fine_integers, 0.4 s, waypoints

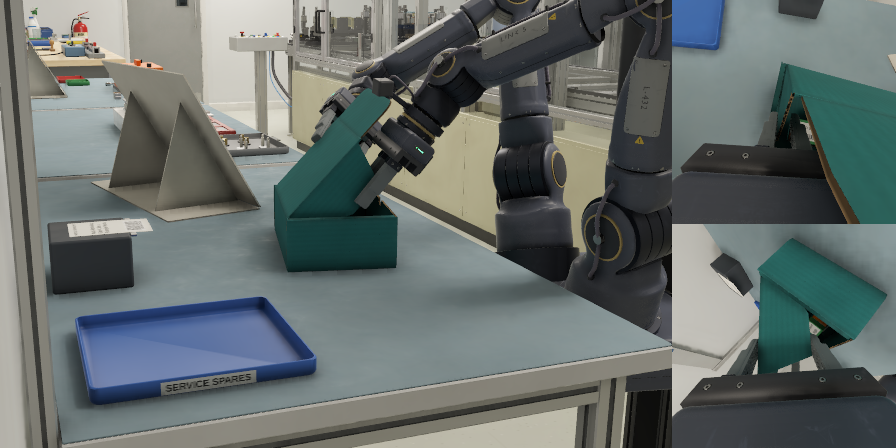R 438 -143 141, 45 77 -45, -70 0 -71, 70. L 431 76 109, 62 -2 -78, 10 -99 10, 18. Base. Camera 670 1343 397, -15 -96 -25, -99 15 0
43832,-14297,14076,-16863,11387,764,7030,43077,7572,10915,28994,1994,10137,1779,0,0,0

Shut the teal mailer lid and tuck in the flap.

43756,-14259,13959,-16916,11450,839,6430,40958,7804,10856,29061,2011,9953,3023,48,26,-5
